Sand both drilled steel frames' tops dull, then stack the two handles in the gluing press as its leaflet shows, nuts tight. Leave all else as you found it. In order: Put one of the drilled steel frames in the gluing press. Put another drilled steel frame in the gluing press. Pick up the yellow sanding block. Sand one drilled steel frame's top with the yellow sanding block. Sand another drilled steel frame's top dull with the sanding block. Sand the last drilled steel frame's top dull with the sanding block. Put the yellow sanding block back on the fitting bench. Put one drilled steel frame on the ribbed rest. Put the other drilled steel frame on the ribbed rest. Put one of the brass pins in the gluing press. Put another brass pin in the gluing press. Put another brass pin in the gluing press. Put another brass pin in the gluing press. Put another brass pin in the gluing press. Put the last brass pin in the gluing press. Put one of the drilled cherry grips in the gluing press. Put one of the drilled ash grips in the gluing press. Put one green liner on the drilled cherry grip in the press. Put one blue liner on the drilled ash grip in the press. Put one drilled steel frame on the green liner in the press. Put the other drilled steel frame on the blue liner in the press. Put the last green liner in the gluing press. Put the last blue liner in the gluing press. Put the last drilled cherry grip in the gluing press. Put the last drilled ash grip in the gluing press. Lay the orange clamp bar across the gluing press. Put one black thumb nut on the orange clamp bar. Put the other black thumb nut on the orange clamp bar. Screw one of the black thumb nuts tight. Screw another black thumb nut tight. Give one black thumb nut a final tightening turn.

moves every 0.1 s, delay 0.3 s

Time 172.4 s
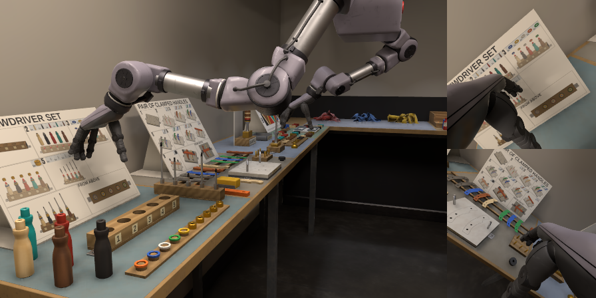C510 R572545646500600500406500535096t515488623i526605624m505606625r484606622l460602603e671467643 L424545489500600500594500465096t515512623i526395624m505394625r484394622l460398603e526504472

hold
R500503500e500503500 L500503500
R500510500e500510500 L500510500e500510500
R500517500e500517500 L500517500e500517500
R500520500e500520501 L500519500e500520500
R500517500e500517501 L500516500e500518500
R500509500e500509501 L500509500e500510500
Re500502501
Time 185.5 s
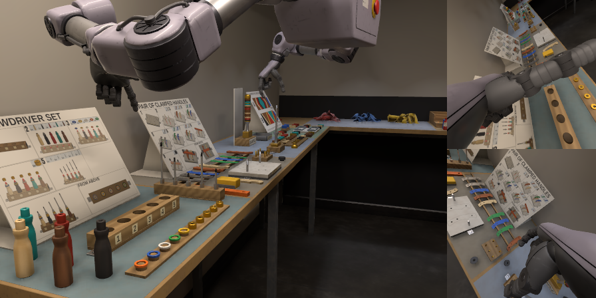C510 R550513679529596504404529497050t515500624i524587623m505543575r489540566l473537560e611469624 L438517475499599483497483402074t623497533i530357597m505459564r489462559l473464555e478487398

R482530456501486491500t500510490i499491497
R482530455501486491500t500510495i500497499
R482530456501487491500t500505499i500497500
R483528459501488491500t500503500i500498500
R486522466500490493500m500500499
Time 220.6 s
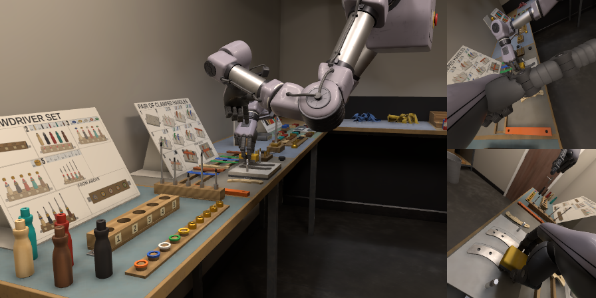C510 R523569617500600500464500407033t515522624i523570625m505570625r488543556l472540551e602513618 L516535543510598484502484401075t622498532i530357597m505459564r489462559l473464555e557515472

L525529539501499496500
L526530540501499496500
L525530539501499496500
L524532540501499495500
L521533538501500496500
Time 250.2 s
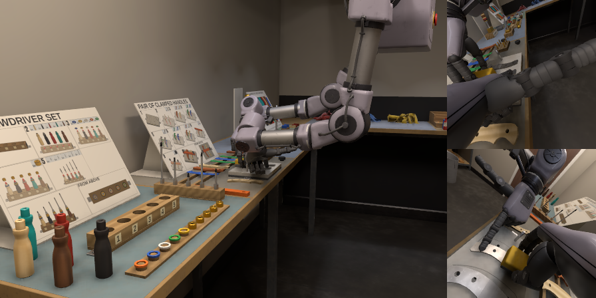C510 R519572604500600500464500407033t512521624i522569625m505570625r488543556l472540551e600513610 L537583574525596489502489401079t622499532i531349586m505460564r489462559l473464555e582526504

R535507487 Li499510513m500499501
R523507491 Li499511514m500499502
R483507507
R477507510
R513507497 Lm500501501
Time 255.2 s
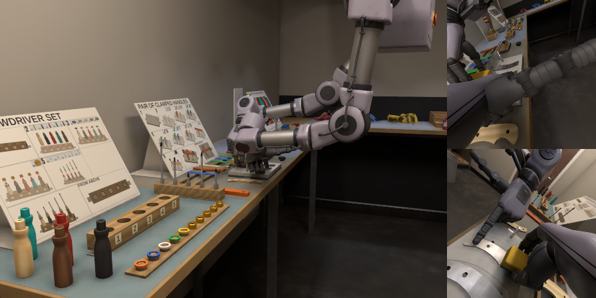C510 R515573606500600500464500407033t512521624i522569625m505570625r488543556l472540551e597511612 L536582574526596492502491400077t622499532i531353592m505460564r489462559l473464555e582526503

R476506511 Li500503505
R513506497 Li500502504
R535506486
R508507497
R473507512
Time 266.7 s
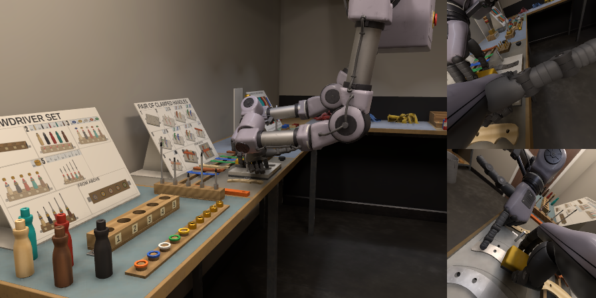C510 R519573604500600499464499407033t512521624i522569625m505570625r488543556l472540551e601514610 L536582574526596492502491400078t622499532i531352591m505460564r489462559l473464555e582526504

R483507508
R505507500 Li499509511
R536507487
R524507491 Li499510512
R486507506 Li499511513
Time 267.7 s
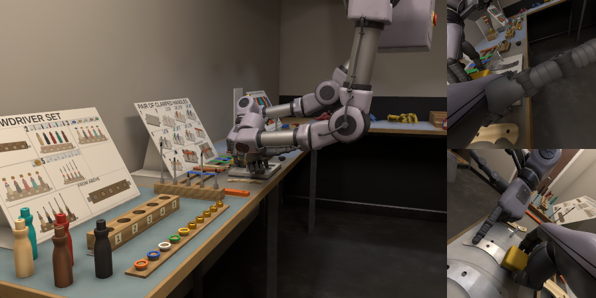C510 R515573606499600500464499407033t512521624i522569625m505570625r488543556l472540551e596511612 L536582574526596491502491400078t622499532i531352592m505460564r489462559l473464555e582526504

R482507508
R522507493 Li499511513
R533507487
R502507500 Li499510511
R473507512
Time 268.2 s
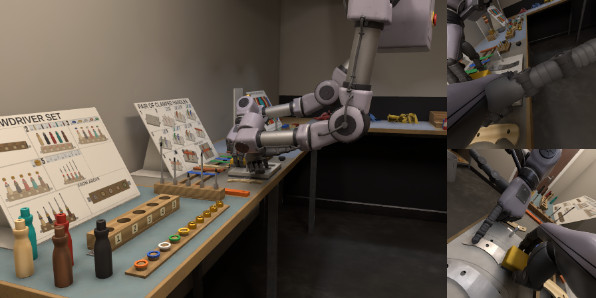C510 R516573606499600500464500407033t511521624i522569625m505570625r488543556l472540551e596511612 L536582574526596492502491400078t622499532i531353592m505460564r489462559l473464555e583526503

R493507504 Li499511513
R529507489
R526507490 Li499511513
R489507505
R474507512 Li499511513
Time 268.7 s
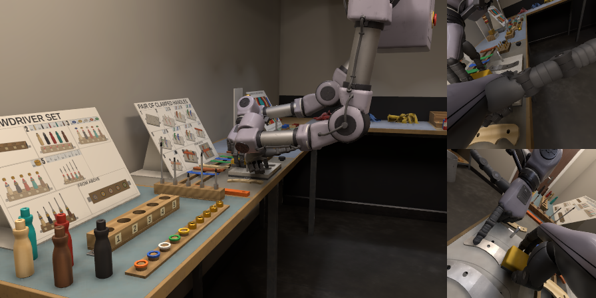C510 R517573605499600500464500407033t511521624i522569625m505570625r488543556l472540551e597511612 L536582574526596492501491400078t622499532i531353592m505460564r489462559l473464555e583526503

R504507500
R534507487
R516507494 Li499511513
R478507510
R479507510 Li499511513
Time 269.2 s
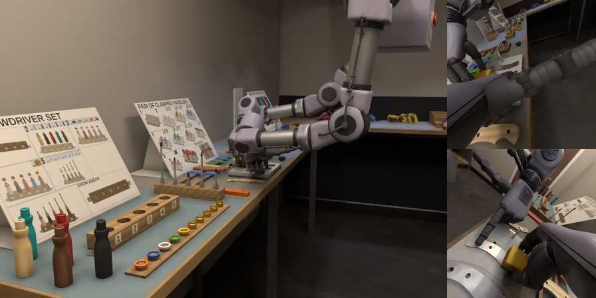C510 R519573604499600500464499407033t511521624i522569625m505570625r488543556l472540551e598512611 L536582574526596492502491400078t622499532i531353592m505460564r489462559l473464555e582526503

R517507495 Li499509510
R535507486 Li499507508
R506507498 Li499508509
R473507512 Li499511513
R489507506
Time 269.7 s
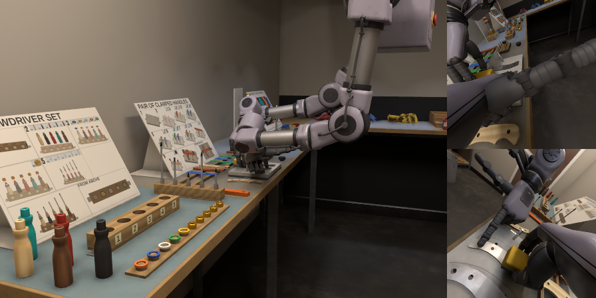C510 R520573604499600500464499407033t511521624i522569625m505570625r488543556l472540551e599513611 L536582574526596492502491400078t622499532i531353592m505460564r489462559l473464555e582526503

R528507490
R529507489 Li499511513
R492507503
R473507512 Li499511513
R500507502
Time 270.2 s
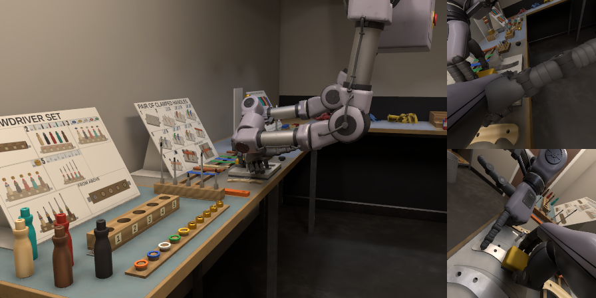C510 R522573603499600500464499407033t511521624i522569625m505570625r488543556l472540551e601514610 L536582574526596491502491400078t622499532i531353592m505460564r489462559l473464555e582526504

R534507488 Li499511513
R520507492 Li499511513
R481507508
R477507510 Li499511513
R513507497 Li499509511
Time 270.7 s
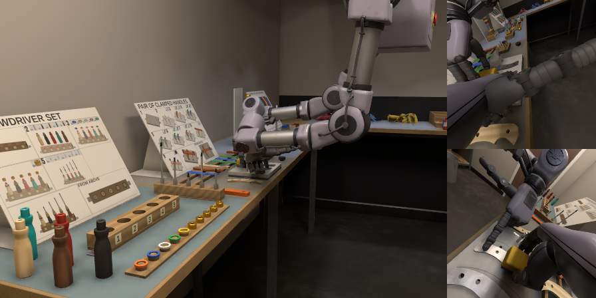C510 R523573603499600500464499407033t511521624i522569625m505570625r488543556l472540551e602515609 L536582574526596492502491400078t622499532i531352592m505460564r489462559l473464555e582526504

R535507486
R510507496
R474507511 Li499508510
R486507507
R525507492
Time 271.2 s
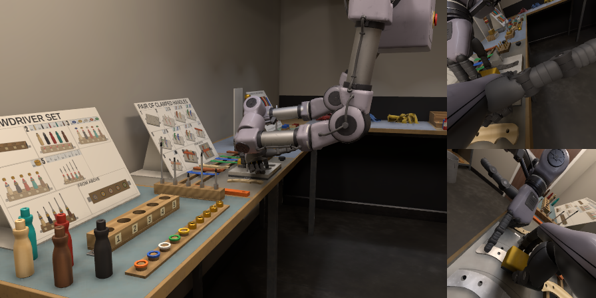C510 R522573603499600500464499407033t511521624i522569625m505570625r488543556l472540551e603515609 L536582573526596492502491400078t622499532i531352591m505460564r489462559l473464555e582526504

R532507488
R496507502 Li499509511
R472507512
R496507503 Li499510512
R532507489 Li499511513
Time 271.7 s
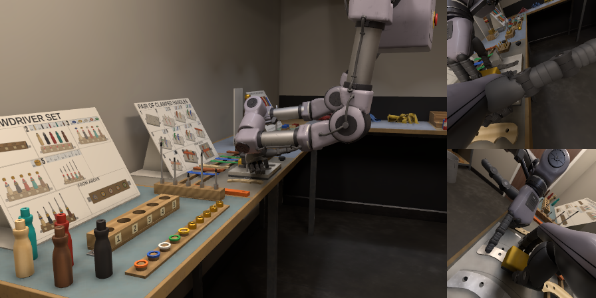C510 R522573603499600499464499407033t511521624i522569625m505570625r488543556l472540551e604516608 L537583573526596491502490400078t622499532i531352590m505460564r489462559l473464555e582526504

R524507491 Li499511513
R486507506
R475507511 Li499511513
R508507499
R535507487
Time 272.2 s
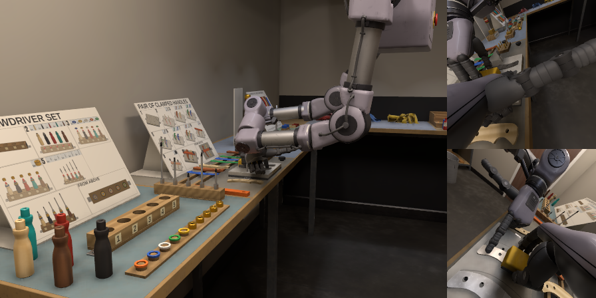C510 R521573603499600499464499407033t512521624i522569625m505570625r488543556l472540551e604516608 L537582573526596491502491400078t622499532i531352591m505460564r489462559l473464555e582526504

R513507495
R476507510
R482507508
R520507493
R533507487 Li499511513
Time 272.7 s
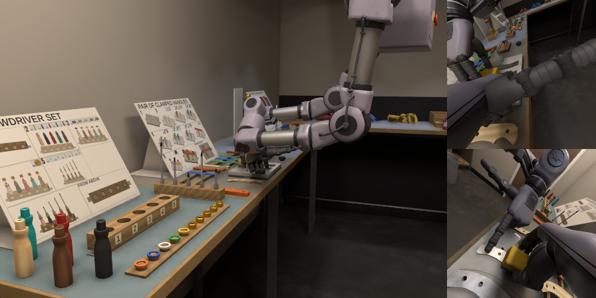C510 R520573604499600499464499407033t512521624i522569625m505569624r488543556l472540551e603515609 L537582574526596492503491400078t622499532i531352591m505460564r489462559l473464555e582526504

R500507501
R473507512 Li499511513
R493507504 Li499510512
R531507489 Li499509511
R527507490
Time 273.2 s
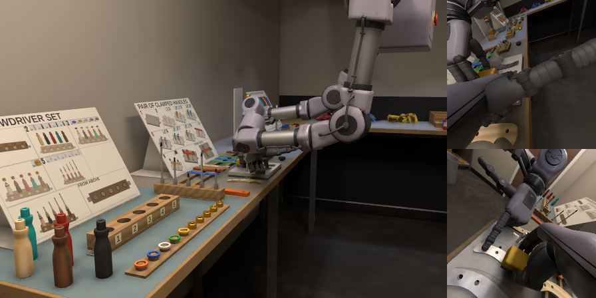C510 R518573605499600499464499407033t512521624i522569625m505569624r488543556l472540551e601514610 L536582574526596492502491400078t622499532i531352592m505460564r489462559l473464555e582526504

R488507506 Li499508510
R473507512 Li499508510
R504507500
R534507487
R516507494
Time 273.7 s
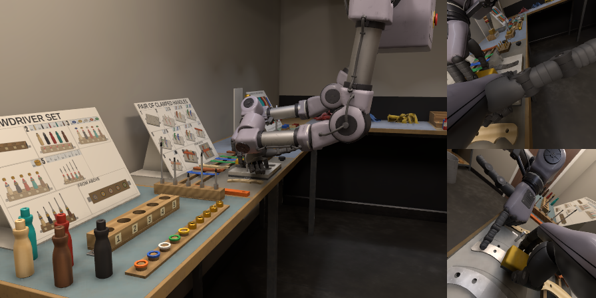C510 R517573605499600499464499407033t512521624i522569625m505569625r488543556l472540551e600513610 L536582573526596491502491400078t622499532i531352591m505460564r489462559l473464555e582526503

R478507510 Li499509511
R480507509 Li499510512
R517507495 Li499511513
R538507485 Li499511513
R516507494
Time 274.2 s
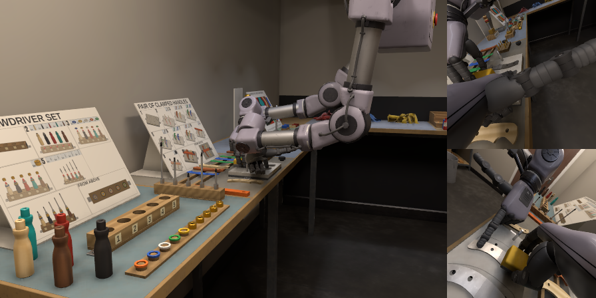C510 R515573606499600500464499407033t512521624i522569625m505570625r488543556l472540551e599512611 L536583573526596491502490400078t622499532i531352591m505460564r489462559l473464555e582526504

R491507504
R488506506
hold
hold
hold
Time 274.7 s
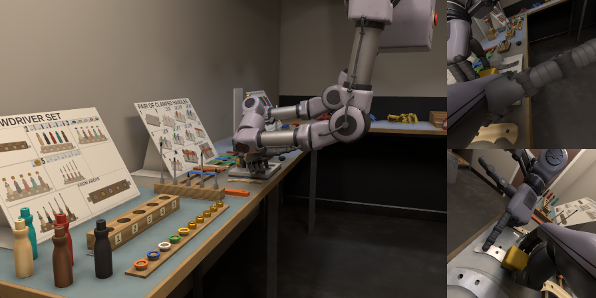C510 R519573604500600499464499407033t512521624i522569625m505570625r488543556l472540551e602514609 L536582574526596491502491400078t622499532i531352591m505460564r489462559l473464555e582526504

R500495503 L502502499
R496484509 L501497501
R483478523 L500493503
R474481534 L499490503
R472485536 L499486502i499506506
R478488528 L499483500i500501500
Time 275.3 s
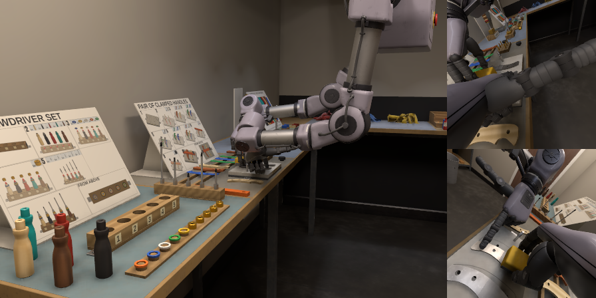C510 R518570606500600500464500407033t512521624i522569625m505570625r488543556l472540551e599513611 L536581574526596491502490401077t622499532i531354594m505460564r489462559l473464555e582526504

R489494515 L496481491i500496495
R496498505 L492479481i501495494
L485476469
L478474466
L470480477
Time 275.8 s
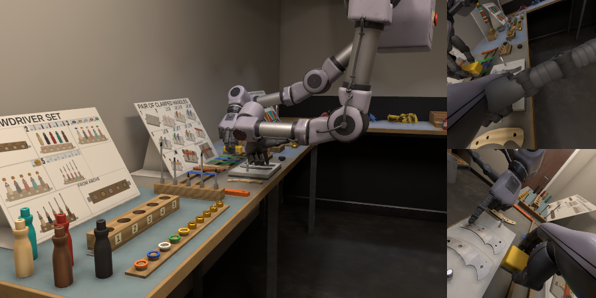C510 R507563620500600500464500407033t512521624i522569625m505570625r488543556l472540551e587499624 L536574574526596488502487401074t622499532i530361601m505460564r489462559l473464555e581526505

L469492494
L480499503
L492500502
hold
hold
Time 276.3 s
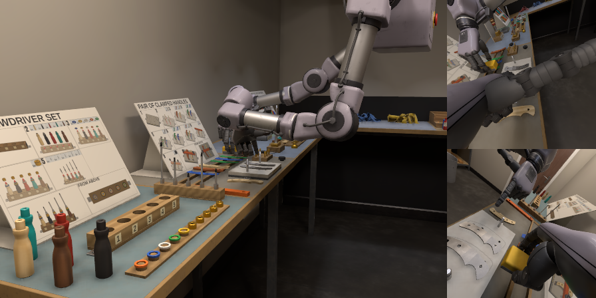C510 R507563620500600500464500407033t512521624i522569625m505570625r488543556l472540551e587499624 L524564562526596487502486401075t622499532i530357597m505460564r489462559l473464555e570524495

R508502493 L491501509500505500500
R519504485 L482501518500511500500
R528507478 L475500527500516500500
R532507475 L473501530500519500500
R534507474 L474503530500520500500
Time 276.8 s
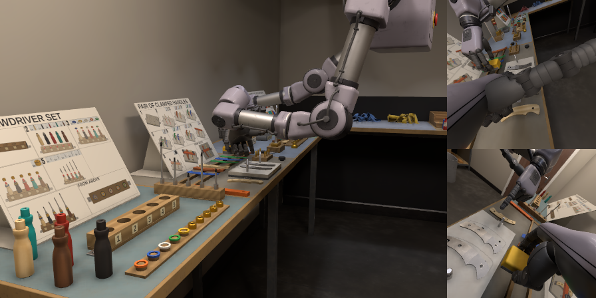C510 R508563619500600500464500407033t512521624i522569625m505570625r488543556l472540551e588501623 L521564563526596486500486401075t622499532i530357597m505460564r489462559l473464555e567523497

R534507474 L478508529500519501500
R535507474 L488520529500512501500
R536509470 L495527532
R527507478 L502530519
R519506484 L502523509i500497497
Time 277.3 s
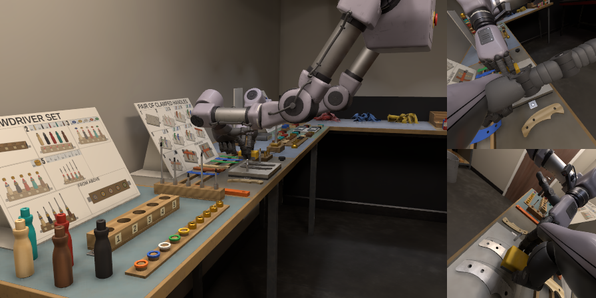C510 R524566608499600501463500407033t512520624i522568625m505569625r488543556l472540551e605516611 L508566576521595478467486407072t622499532i529365604m505460564r489462559l473464555e549514517

R509508492 L500519502i500499499
R502512497 L501517498
R497513501 L500516495
R497511502 L499514493i500501502
R499507501 L500512494i499504506
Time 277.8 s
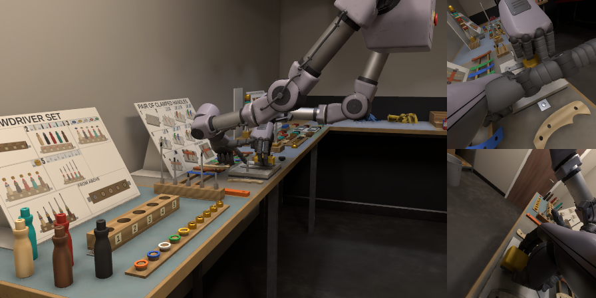C510 R537570598500600500464500407033t513520624i522568625m505569625r488543556l472540551e618522600 L507578585520595478464486408076t622499532i530357596m505460564r489462559l473464555e544508526

R501507501 Li499506508
L502506498i499511513
Li499511513
R504507500 Li499511513
R515507495
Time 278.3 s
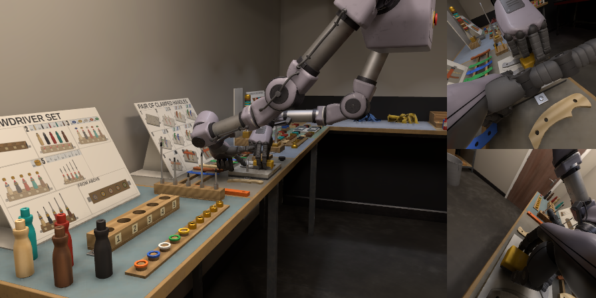C510 R535573598500600499464499407033t513520624i522568625m505569625r488543556l472540551e617522601 L507582583520596481464489407079t622499532i531351589m505460564r489462559l473464555e542507524

R521507493 Li499511513
R497507502
R469507513
R491507505
R528507490
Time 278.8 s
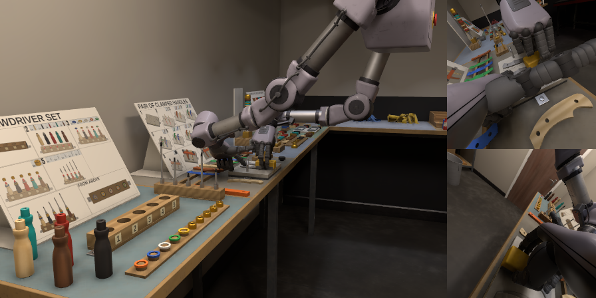C510 R539573597499600500464499407033t511520624i522568625m505569625r488543556l472540551e620523599 L507582584520596482464490407078t622499532i531352591m505460564r489462559l473464555e543508524

R515507494 Li499511513
R477507510
R491507505
R530507490
R516507494
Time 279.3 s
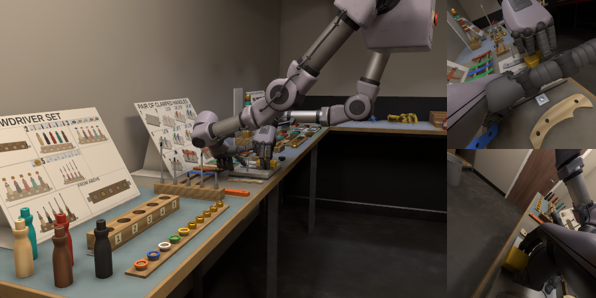C510 R538573597500600499464499407033t512520624i522568625m505569625r488543556l472540551e618523600 L507582584521596482465490407078t622499532i531352591m505460564r489462559l473464555e542508524

R477507510
R491507505
R529507489
R515507494
R477507510
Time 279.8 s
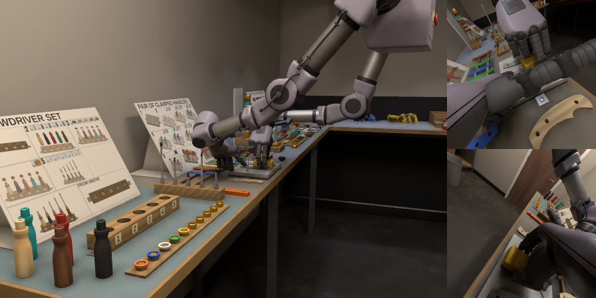C510 R533573599500600500464499407033t512520624i522568625m505569625r488543556l472540551e614521602 L507582584521596482465491407078t622499532i531353592m505460564r489462559l473464555e543508524

R491507505
R529507489
R515507494
R477507510
R492507505
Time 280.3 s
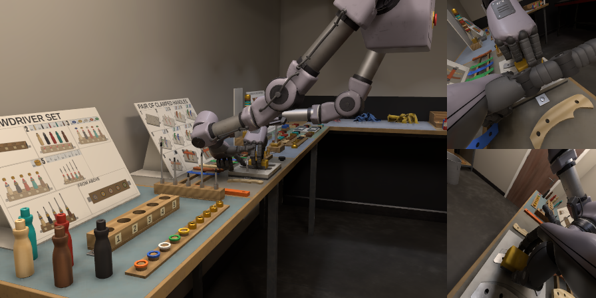C510 R532573600499600500464500407033t512520624i522568625m505569625r488543556l472540551e614521603 L506582584521596482464491407077t622499532i531353593m505460564r489462559l473464555e543508524

R529507490
R516507494
R477507509
R492507504
R530507489
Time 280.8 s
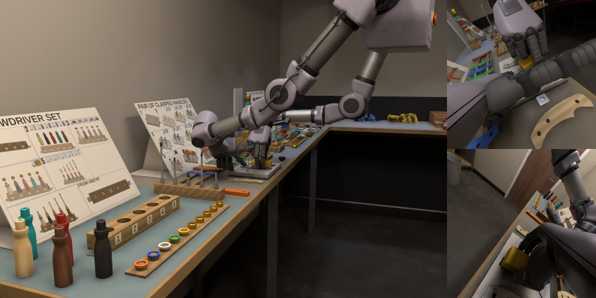C510 R537573598499600500464499407033t511520624i522568625m505569625r488543556l472540551e618522600 L507582584520596482464491407078t622499532i531353592m505460564r489462559l473464555e543508524

R515507494
R477507510
R491507505
R530507489
R515507494
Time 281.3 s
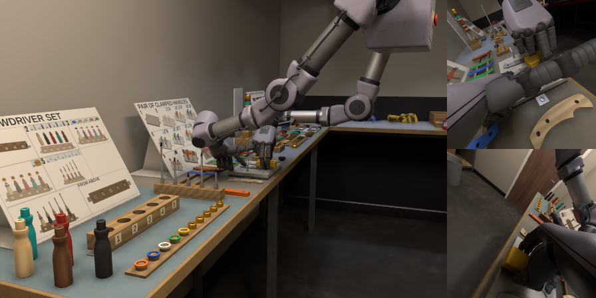C510 R538573597500600499464499407033t511520624i522568625m505569624r488543556l472540551e619523600 L507582584521596483465491407078t622499532i531353592m505460564r489462559l473464555e542508524

R477507510
R492507505
R530507489
R516507494
R477507510
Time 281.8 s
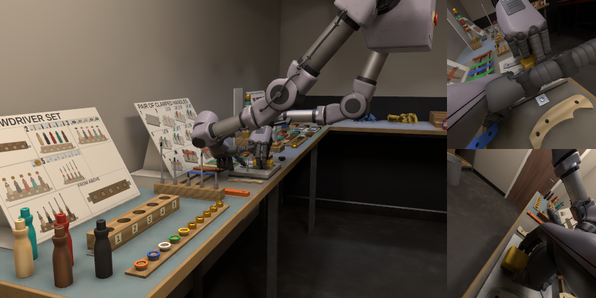C510 R533573599500600500464499407033t512520624i522568625m505569624r488543556l472540551e614521602 L507582584521596482465491407078t622499532i531353592m505460564r489462559l473464555e543508524

R491507505
R529507489
R516507494
R477507510
R491507505
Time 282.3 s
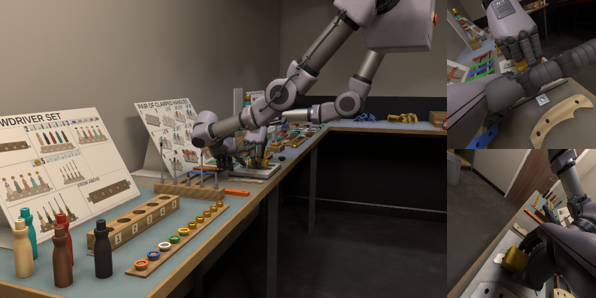C510 R532573600499600500464500407033t511520624i522568625m505569625r488543556l472540551e614521603 L506582584521596482464491407077t622499532i531353593m505460564r489462559l473464555e543508524

R529507489
R516507493
R477507510
R491507505
R529507490
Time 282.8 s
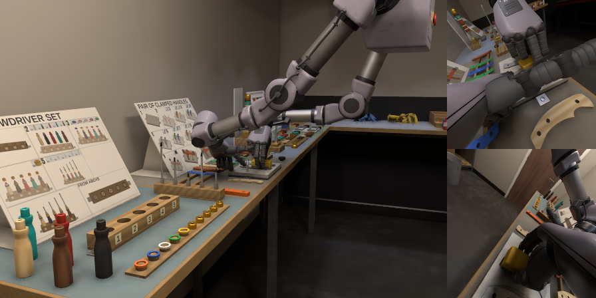C510 R537573598499600500464499407033t511520624i522568625m505569625r488543556l472540551e618523600 L507582584520596482464491407078t622499532i531353592m505460564r489462559l473464555e543508524

R515507494
R478507509
R491507505
R529507489
R516507494
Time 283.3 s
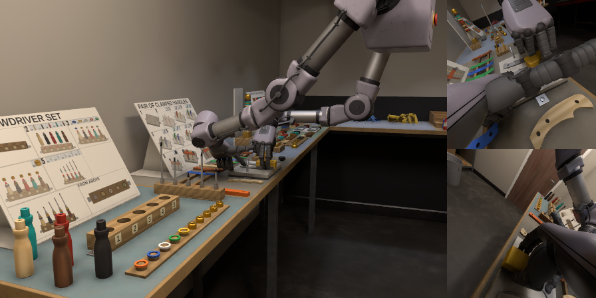C510 R538573597500600499464499407033t511520624i522568625m505569624r488543556l472540551e619523600 L507582584521596483465491407078t622499532i531353592m505460564r489462559l473464555e542508524

R478507509
R491507505
R530507489
R516507494
R476507510
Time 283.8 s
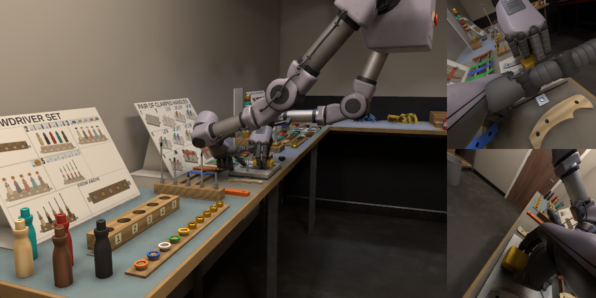C510 R533573599500600500464499407033t512520624i522568625m505569625r488543556l472540551e614521602 L507582584521596482465491407078t622499532i531353592m505460564r489462559l473464555e543508524

R477506510
R509507498
R522507492
hold
hold
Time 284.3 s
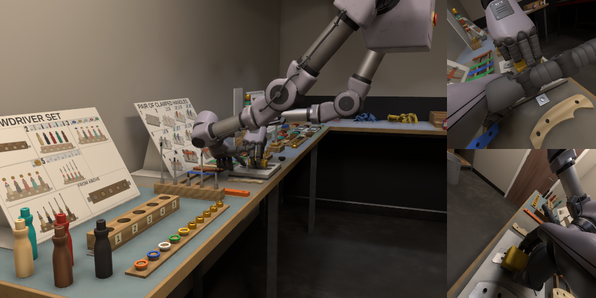C510 R530573600500600500464500407033t512520624i522568625m505569625r488543556l472540551e612520604 L506582584521596482464491407077t622499532i531353593m505460564r489462559l473464555e543508524

hold
R519507493
R526507490
R499507501
R469507513
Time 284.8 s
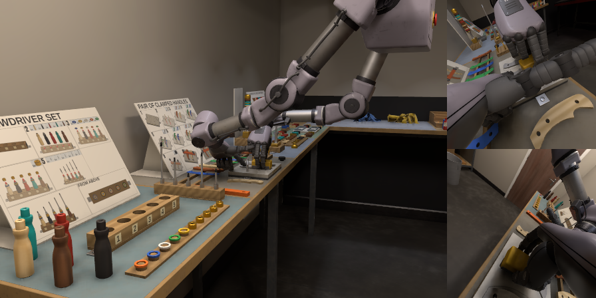C510 R534573599499600500464499407033t511520624i522568625m505569625r488543556l472540551e616522601 L507582584521596482465491407078t622499532i531353592m505460564r489462559l473464555e543508524

R490507505
R529507489
R515507494
R478507509
R492507505
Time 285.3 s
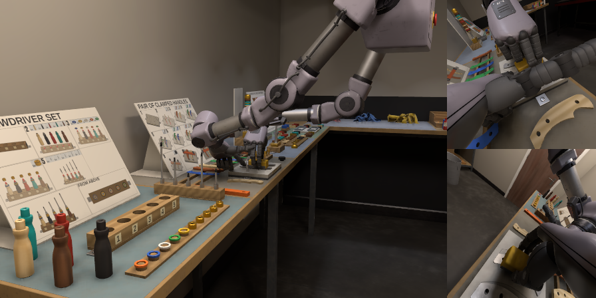C510 R532573600499600500464500407033t511520624i522568625m505569625r488543556l472540551e614521603 L506582584521596482464491407077t622499532i531353593m505460564r489462559l473464555e543508524

R530507489
R516507494
R478507509
R491507505
R529507489
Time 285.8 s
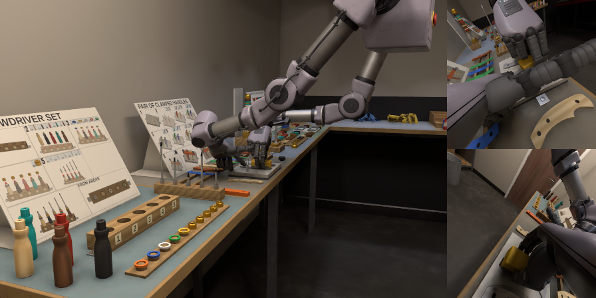C510 R537573598499600500464500407033t511520624i522568625m505569625r488543556l472540551e618522600 L507582584520596482464491407078t622499532i531353592m505460564r489462559l473464555e543508524

R515507494
R478507510
R491507505
R530507489
R516507494
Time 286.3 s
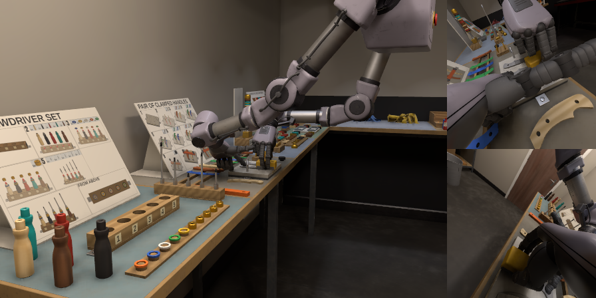C510 R538573597500600499464499407033t511520624i522568625m505569624r488543556l472540551e618523600 L507582584521596483465491407078t622499532i531353592m505460564r489462559l473464555e542508524

R477507510
R492507505
R530507489
R516507494
R478507509
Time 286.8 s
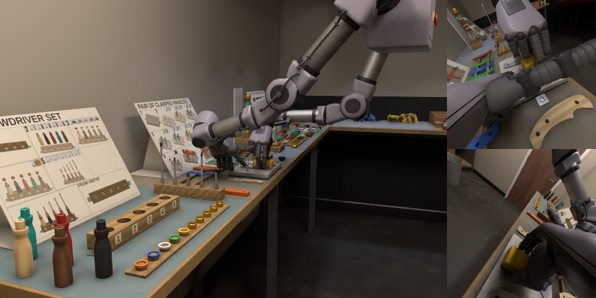C510 R533573599500600500464499407033t512520624i522568625m505569624r488543556l472540551e614521603 L507582584521596482465491407078t622499532i531353592m505460564r489462559l473464555e543508524

R492507504
R530507489
R515507494
R477507510
R491507505
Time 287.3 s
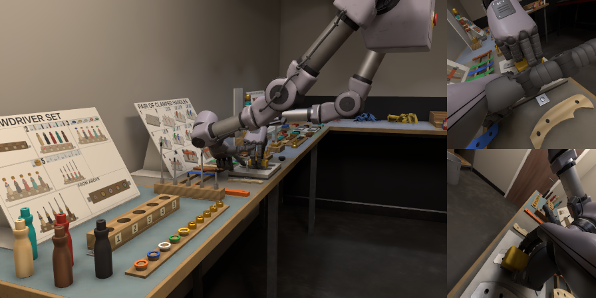C510 R532573600499600500464500407033t511520624i522568625m505569625r488543556l472540551e614521603 L506582584521596482464491407077t622499532i531353593m505460564r489462559l473464555e543508524

R530507489
R516507494
R477507510
R491507505
R530507489
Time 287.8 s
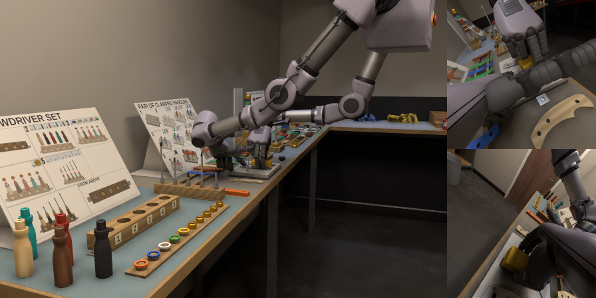C510 R537573598499600500464500407033t511520624i522568625m505569625r488543556l472540551e618523600 L507582584520596482464491407078t622499532i531353592m505460564r489462559l473464555e543508524

R516507493
R477507509
R491507505
R529507490
R516507494
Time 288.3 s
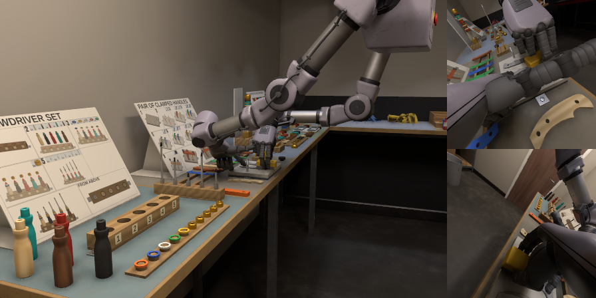C510 R538573597500600499464499407033t511520624i522568625m505569624r488543556l472540551e618523600 L507582584521596483465491407078t622499532i531353592m505460564r489462559l473464555e542508524

R478507509
R491507505
R530507489
R516507494
R478507509
